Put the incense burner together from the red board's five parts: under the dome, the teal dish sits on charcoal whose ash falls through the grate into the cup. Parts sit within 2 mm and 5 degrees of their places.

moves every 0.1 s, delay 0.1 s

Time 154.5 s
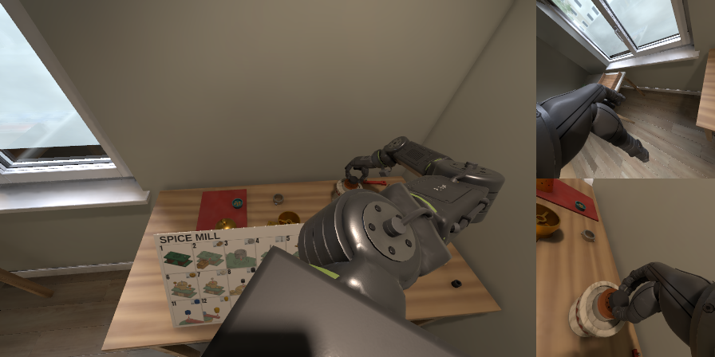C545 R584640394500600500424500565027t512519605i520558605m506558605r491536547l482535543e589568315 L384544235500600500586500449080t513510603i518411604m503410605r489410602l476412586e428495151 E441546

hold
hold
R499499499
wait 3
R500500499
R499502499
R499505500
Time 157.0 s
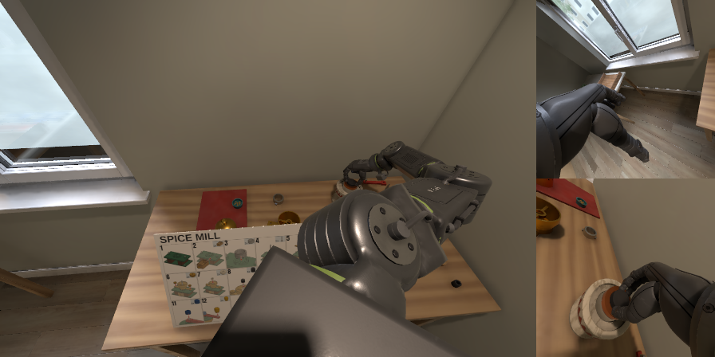C545 R583645395500600500424500565026t513519605i520558605m505557605r491536547l482535543e587571316 L384544235500600500586500449080t513510603i518411604m503410605r489410602l476412586e428495151 E441546

R501500499
Rt501513497i499493498m500495498
Rt500505499i500497499m500498499
R501499499t500499500i500501500m500501500
Rt500499500m500501500
Rt500498500i500502500m500502500
Rt500498500i500502500m500502500
Rt500497500i500503500m500503500
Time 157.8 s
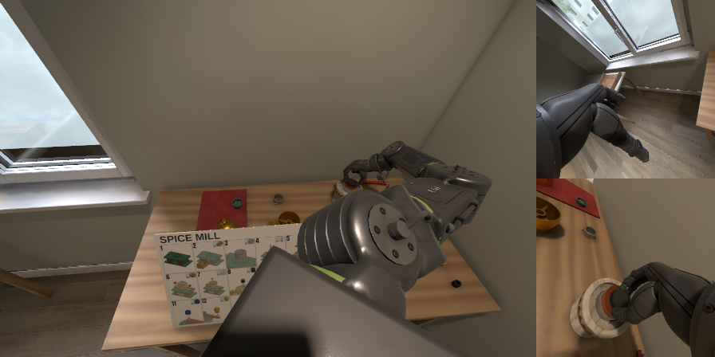C545 R583645395500600500424500565031t513516604i520560605m504560605r491536547l482535543e587571316 L384544235500600500586500449080t513510603i518411604m503410605r489410602l476412586e428495151 E441546

Rt500498500i500503500m500503500r500500501l500500501
Rt500499500r500497503l500499504
R500495499t500498500i500503500m501504500r500498505
R499490499t500499500i500502500m501502500r500499503l501498503
R495484498t500494500i500507500m500507500r500500502l501499503
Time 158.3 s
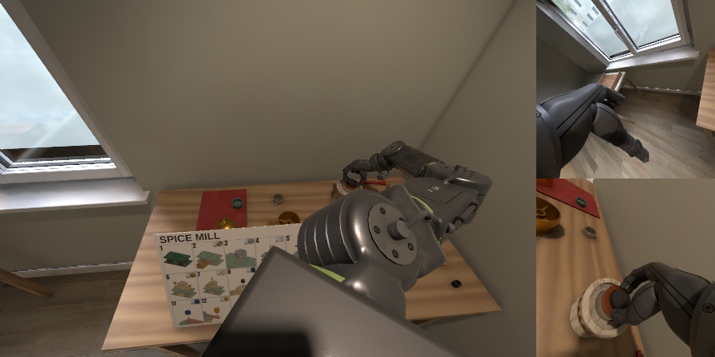C545 R583644395500600500424500565038t513514604i520564605m505564605r492534551l482534546e587571316 L384544235500600500586500449080t513510603i518411604m503410605r489410602l476412586e428495151 E441546

R488479498t500491500i500510500m500509500r500500502l501499502
R472482497i500508500m500508500
R453490496r500500502l500500501e507480497
R438499496500499500500r500500502l500500501
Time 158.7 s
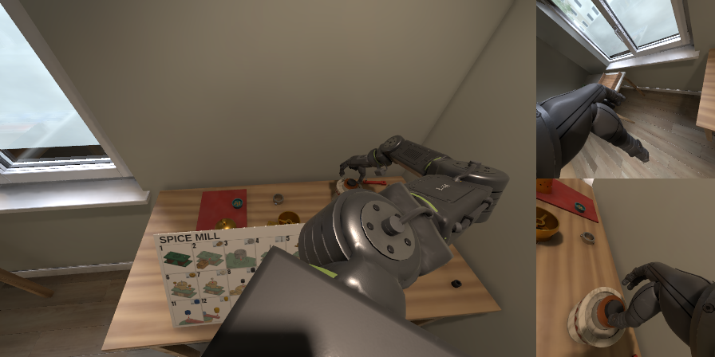C545 R578639394500600500424500565055t513506605i520574605m505573605r492534553l482532549e589567314 L384544235500600500586500449080t513510603i518411604m503410605r489410602l476412586e428495151 E441546

R429506495l500500501
R425510495500498501500
R424511495500497501500r500500501
R424511495500496501500
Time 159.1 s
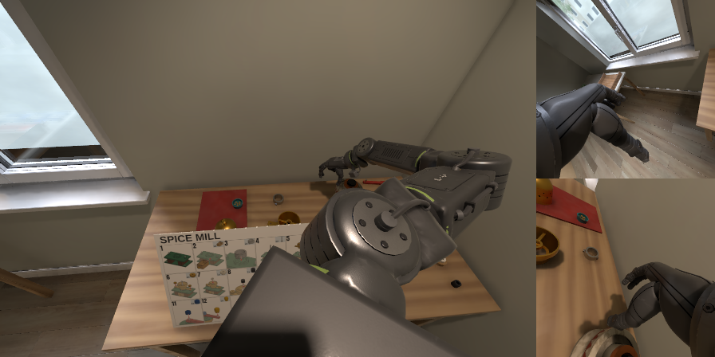C545 R557641393501600500424501564057t513505604i520574605m505574605r492533555l482532550e590562316 L384544235500600500586500449080t513510603i518411604m503410605r489410602l476412586e428495151 E441546

R425512494500496501500
R424512495500495501500
R425512495500495500500
R425511495501495500500
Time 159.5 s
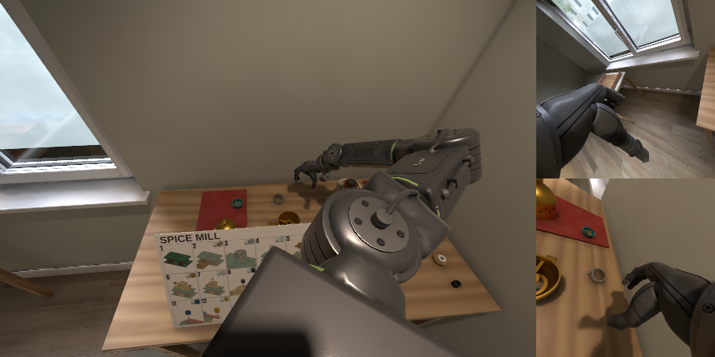C545 R533645392500600500421500561057t513504604i520574605m505574605r492533555l482532550e583558326 L384544235500600500586500449080t513510603i518411604m503410605r489410602l476412586e428495151 E441546

R425511495501495500500
R424512494500495501500
R423513493500495501500
R423513493499496501500e445506531
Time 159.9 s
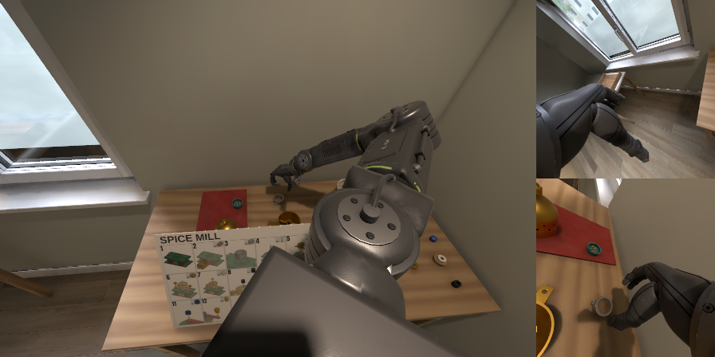C545 R510649391501600500418500557057t513504604i520574605m505574605r492533555l482532550e569553340 L384544235500600500586500449080t513510603i518411604m503410605r489410602l476412586e429495151 E441546

R423512493500496501500e448513525 Le500501500
R424513493e447518521
R426516494500498501500e447522516
R433523495e446527512
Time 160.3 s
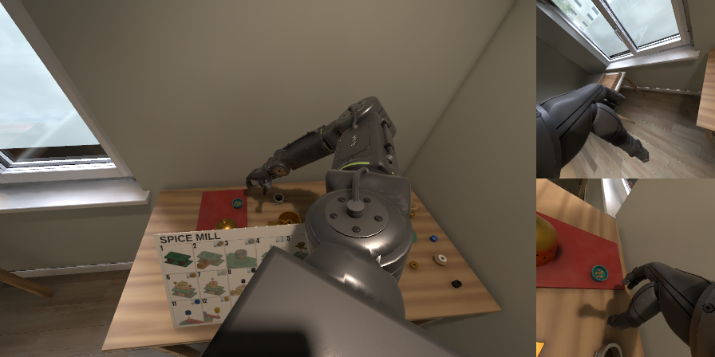C545 R486653389501600500415501553057t513504604i520574605m505574605r492533555l482532550e553555349 L384544235500600500586500449080t513510603i518411604m503410605r489410602l476412586e429495151 E441546

R443529496501499501500
R461531497501499500500
R478529498
R492520499
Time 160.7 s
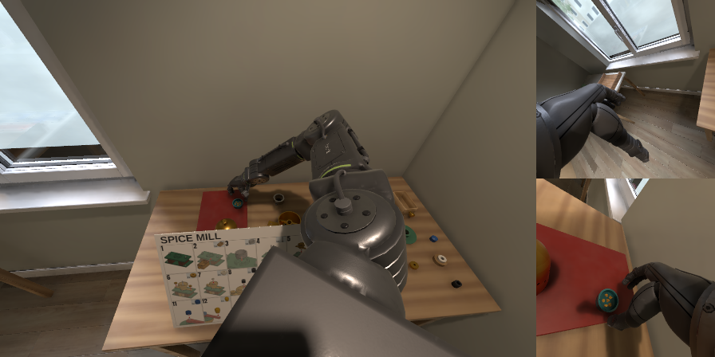C545 R469662388500600500414500551057t513504604i520574605m505574605r492533555l482532550e537564352 L385544235500600500586500449080t513510603i518411604m503410605r489410602l476412586e429495150 E441546

R498511500
hold
hold
hold
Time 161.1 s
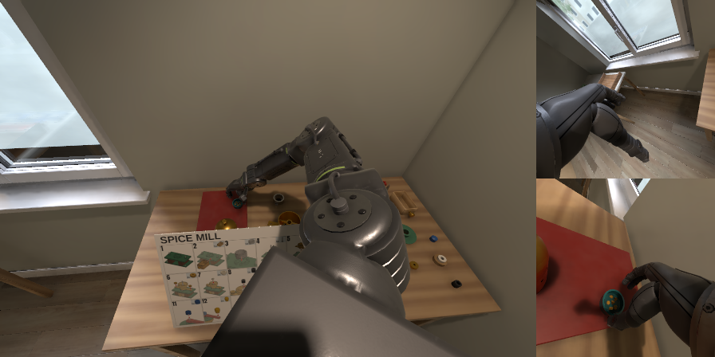C545 R468666388500600500414500551057t513504604i520574605m505574605r492533555l482532550e533568352 L385544235500600500586500449080t513510603i518411604m503410605r489410602l476412586e429495150 E441546

hold
R501505498
R501512497t500503500i500497500m500497500
R501516497i500499500m500499500
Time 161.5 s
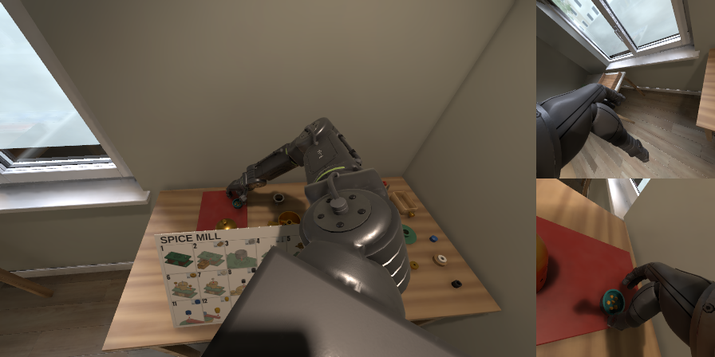C545 R468667388500600500414500551057t513505604i520574605m505574605r492533555l482532550e532569352 L385544235500600500586500449080t513510603i518411604m503410605r489410602l476412586e429495150 E441546

R501516498t500509500i500496500m500496500r500501499
R500512498t500501500i500499500m500499500r500501500
Rt500507500i500496500m500496500r500500499
R501502499t499499500i500498500m500498500r500500501
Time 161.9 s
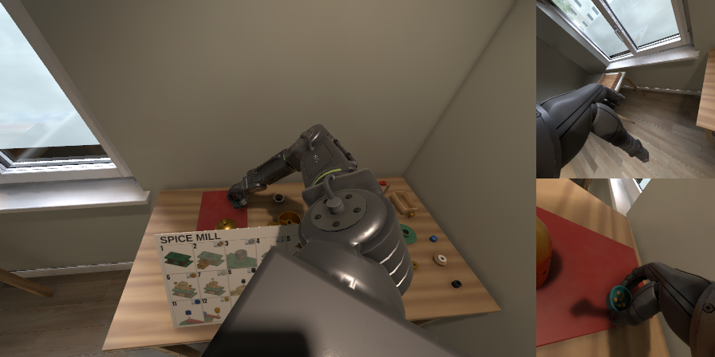C545 R468672388500600500414500551048t513510605i520571605m505571605r492534555l482532550e530572351 L385544235500600500586500449080t513510603i518411604m503410605r489410602l476412586e429495150 E441546

Rt500505500i500497500m500497500r500499500
Rt500501500i500498500r500500501
Rt500504500i500495500m500495500
Rt500504500i500495500m500495500
Rt500499500i501500500m500495500
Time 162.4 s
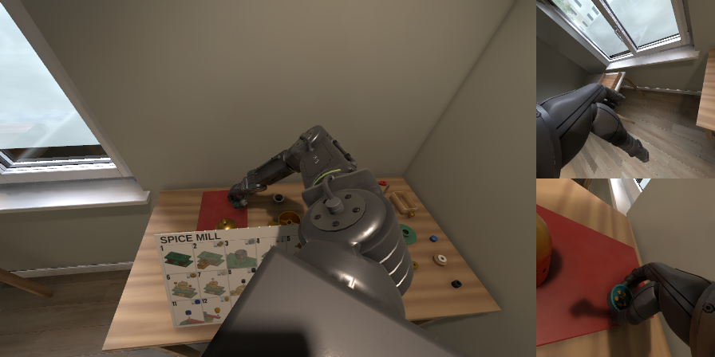C545 R468673388500600500414500551041t513513605i520567605m505567605r492534556l482532550e530573350 L385544235500600500586500449080t513510603i518411604m503410605r489410602l476412586e429495150 E441546

Rt500505499i500498499m500499499r500500499
Rt501513498i499495500m500496499r500500498l500501498
Rt501520496i499492499m500493498r500500497l501500498
R500498499i499491499m500492498l501500498
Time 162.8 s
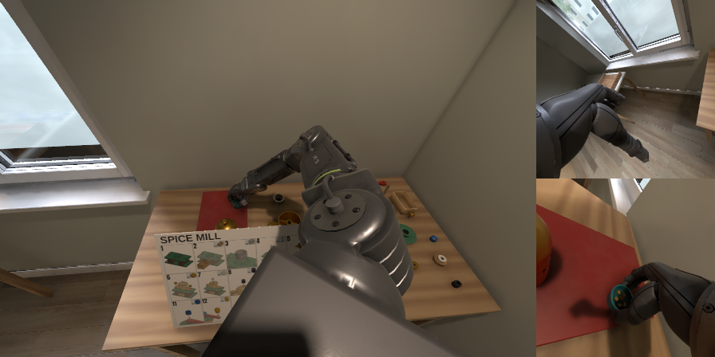C545 R468673388500600500414500551039t513514604i520566605m505565605r492534554l482533549e530573350 L385544235500600500586500449080t513510603i518411604m503410605r489410602l476412586e429495150 E441546

R500490499t501518496i499489498m500490497r500500498l501500498
R501480499r500500498
R507465499m500491498r500500498l500500498
R515454499500501500500
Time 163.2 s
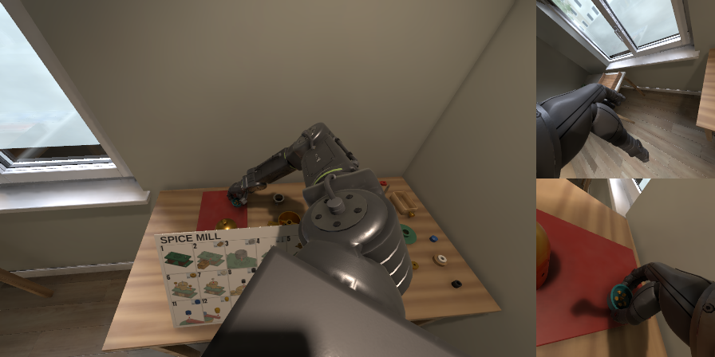C545 R468669388500600500414500551037t513515604i520565605m505565605r492534552l483533546e531572351 L385544235500600500586500449080t513510603i518411604m503410605r489410602l476412586e429495150 E441546

R531452499r500500498l500500498
R547456499500502500500
R560465500r500500498l500501499
R568474500499503500500
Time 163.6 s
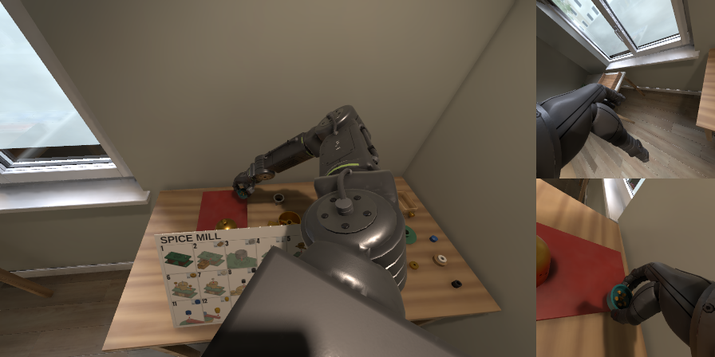C545 R478655389500600501415500553037t513515604i520565605m505565605r492534550l482533544e543561351 L385544235500600500586500449080t513510603i518411604m503410605r489410602l476412586e429495150 E441546

R572481500499503500500
R573484500499504500500r500501499l500501499
R574485501500504500500
R574485502500504500500
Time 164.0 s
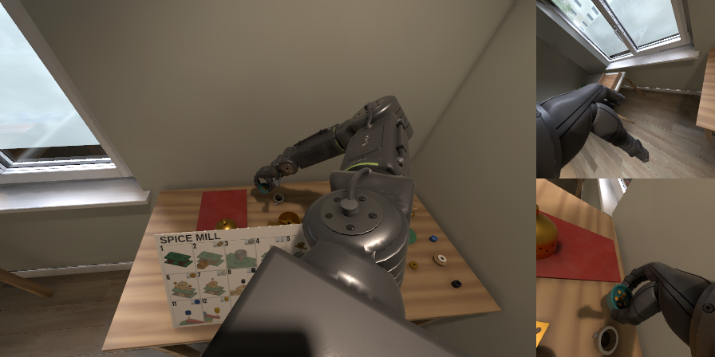C545 R499649390500600500417500556037t513515604i520565605m505565605r492534548l482534543e559554346 L384544235500600500586500449080t513510603i518411604m503410605r489410602l476412586e429495151 E441546

R574484502500504500500
R573485501500504501500r499501499e548506460
R573486500500504501500e546513457
R572487499500504501500
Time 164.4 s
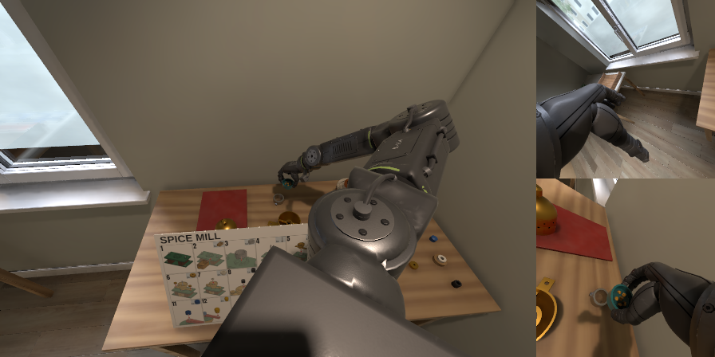C545 R523644392500600500420500559037t513515604i520565605m505565605r492535548l482535543e574551337 L384544235500600500586500449080t513510603i518411604m503410605r489410602l476412586e429495151 E441546

R572487500500503500500
R573486501500503500500
R573486501500503500500
R574486501500503500500
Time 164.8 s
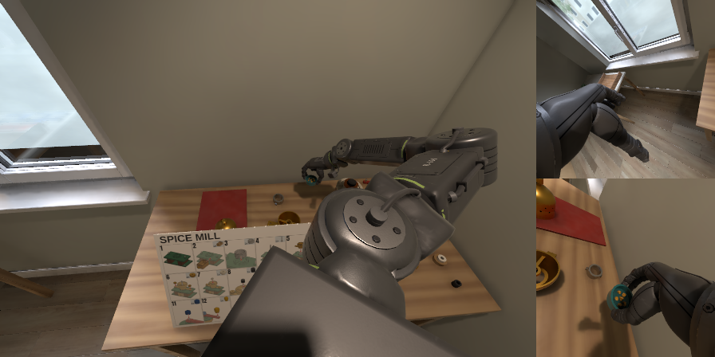C545 R545640393500600500422500562037t513515604i520565605m505565605r491535547l482535543e586555323 L384544235500600500586500449080t513510603i518411604m503410605r489410602l476412586e428495151 E441546

R574486501500503500500
R573487501500503500500
R570491501
R563496501
